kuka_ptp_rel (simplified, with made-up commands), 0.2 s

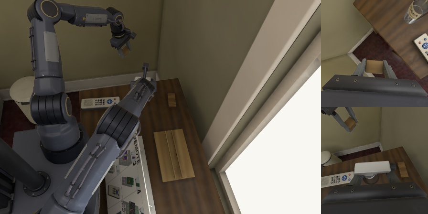R joints -48 76 6 64 9 20 139, 424 388 175, 12 66 -74, 98 -18 0, 62. L joints 85 39 50 78 139 -56 -80, 373 628 169, 19 -1 -98, -73 -67 -14, 47. Torso joints 575. Base. Camera 284 -318 1069, 18 53 -83, 97 -22 7

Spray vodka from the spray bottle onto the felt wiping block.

R: PTP_REL {A1 0.30, A2 1.03, A3 0.20, A4 -0.29, A5 0.12, A6 -0.68, A7 -0.55}
R: GRIP(58.6)
L: PTP_REL {A1 8.12, A2 2.37, A3 4.70, A4 1.32, A5 4.16, A6 -1.92, A7 -12.18}
L: GRIP(37.8)
